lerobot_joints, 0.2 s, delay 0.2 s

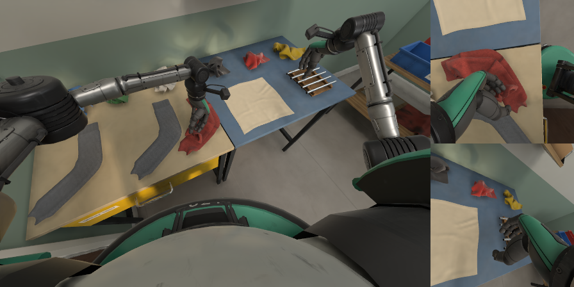R joints 34 43 -6 87 34 -78 16, 581 -436 949, 0 0 -100, 97 -25 0, 44, tips 16 17 124, 21 76 125, 4 76 125, -13 76 122, -28 78 109. L joints 78 15 -92 77 78 -88 23, 423 24 844, -54 46 -71, -54 45 71, 38, tips 15 -20 124, 21 -73 125, 4 -74 125, -13 -74 122, -28 -76 109. Torso joints 284. Base. Head -8 57. Camera 104 -8 1319, 46 -7 -88, -13 -99 1
{"right_j1.pos": 34.2, "right_j2.pos": 43.0, "right_j3.pos": -5.5, "right_j4.pos": 87.3, "right_j5.pos": 34.2, "right_j6.pos": -77.7, "right_j7.pos": 15.8, "right_grip.pos": 46, "right_thumb_x.pos": 15.5, "right_thumb_y.pos": 16.7, "right_thumb_z.pos": 124.1, "right_index_x.pos": 20.8, "right_index_y.pos": 76.3, "right_index_z.pos": 125.1, "right_middle_x.pos": 3.9, "right_middle_y.pos": 76.0, "right_middle_z.pos": 125.2, "right_ring_x.pos": -12.6, "right_ring_y.pos": 76.5, "right_ring_z.pos": 121.8, "right_little_x.pos": -28.0, "right_little_y.pos": 78.1, "right_little_z.pos": 109.3, "left_j1.pos": 78.1, "left_j2.pos": 14.8, "left_j3.pos": -92.3, "left_j4.pos": 76.7, "left_j5.pos": 78.5, "left_j6.pos": -87.7, "left_j7.pos": 23.0, "left_grip.pos": 40, "left_thumb_x.pos": 14.7, "left_thumb_y.pos": -20.2, "left_thumb_z.pos": 124.2, "left_index_x.pos": 21.1, "left_index_y.pos": -73.2, "left_index_z.pos": 125.3, "left_middle_x.pos": 4.2, "left_middle_y.pos": -73.5, "left_middle_z.pos": 125.4, "left_ring_x.pos": -12.8, "left_ring_y.pos": -73.8, "left_ring_z.pos": 121.6, "left_little_x.pos": -27.8, "left_little_y.pos": -76.1, "left_little_z.pos": 109.0, "t1.pos": 283.9, "forward.pos": 0.0, "left.pos": 0.0, "turn_left.pos": 0.0, "pan.pos": -7.5, "tilt.pos": 57.4}

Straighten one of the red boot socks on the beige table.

{"right_j1.pos": 34.1, "right_j2.pos": 43.0, "right_j3.pos": -5.6, "right_j4.pos": 87.3, "right_j5.pos": 34.1, "right_j6.pos": -77.7, "right_j7.pos": 15.9, "right_grip.pos": 46, "right_thumb_x.pos": 15.4, "right_thumb_y.pos": 17.0, "right_thumb_z.pos": 124.1, "right_index_x.pos": 20.7, "right_index_y.pos": 75.6, "right_index_z.pos": 125.1, "right_middle_x.pos": 3.9, "right_middle_y.pos": 76.1, "right_middle_z.pos": 125.2, "right_ring_x.pos": -12.6, "right_ring_y.pos": 76.6, "right_ring_z.pos": 121.8, "right_little_x.pos": -27.9, "right_little_y.pos": 77.5, "right_little_z.pos": 109.3, "left_j1.pos": 77.3, "left_j2.pos": 30.9, "left_j3.pos": -93.4, "left_j4.pos": 100.7, "left_j5.pos": 68.4, "left_j6.pos": -74.1, "left_j7.pos": 32.4, "left_grip.pos": 40, "left_thumb_x.pos": 14.8, "left_thumb_y.pos": -20.3, "left_thumb_z.pos": 124.2, "left_index_x.pos": 21.1, "left_index_y.pos": -73.6, "left_index_z.pos": 125.3, "left_middle_x.pos": 4.2, "left_middle_y.pos": -73.4, "left_middle_z.pos": 125.4, "left_ring_x.pos": -12.8, "left_ring_y.pos": -72.2, "left_ring_z.pos": 121.6, "left_little_x.pos": -27.8, "left_little_y.pos": -74.1, "left_little_z.pos": 109.0, "t1.pos": 284.3, "forward.pos": -0.1, "left.pos": -0.1, "turn_left.pos": 0.0, "pan.pos": -7.5, "tilt.pos": 57.4}
